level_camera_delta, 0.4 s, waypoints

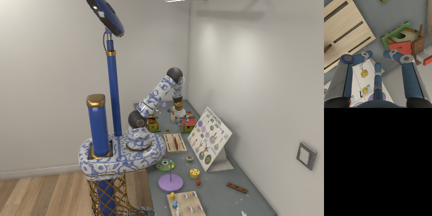R 147 833 1670, 16 95 25, 78 -28 57, 29, tips 0 -23 147, 20 12 147, -20 11 147. Base. Camera 953, 0 39 92, 100 1 0

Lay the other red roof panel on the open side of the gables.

R503510427492531513501t500500500i500500500m500500500 B500500500
